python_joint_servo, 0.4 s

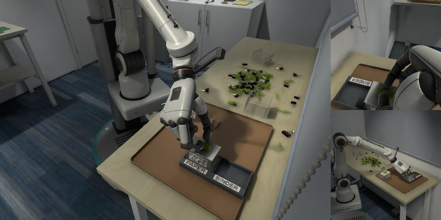R joints -6 -3 123 -65 35 117, 653 -7 77, 49 24 -84, 43 -90 -2, 5, tips 26 48 154, 26 84 156, 10 64 89, -15 61 79, -31 60 72. Torso joints 257. Camera 941 -272 507, -70 36 -62, 48 88 -3
arm.servo_j([-0.109, -0.045, 2.149, -1.140, 0.607, 2.038])
arm.gripper.move(0.005)
arm.move_thumb(0.026, 0.048, 0.154)
arm.move_index(0.026, 0.084, 0.156)
arm.move_middle(0.010, 0.064, 0.089)
arm.move_ring(-0.015, 0.061, 0.079)
arm.move_little(-0.031, 0.060, 0.072)
torso.move(0.257)

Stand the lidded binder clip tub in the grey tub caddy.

arm.servo_j([-0.192, -0.168, 2.171, -1.039, 0.816, 1.784])
arm.gripper.move(0.020)
arm.move_thumb(0.025, 0.037, 0.155)
arm.move_index(0.024, 0.096, 0.157)
arm.move_middle(0.009, 0.061, 0.103)
arm.move_ring(-0.015, 0.058, 0.089)
arm.move_little(-0.030, 0.056, 0.082)
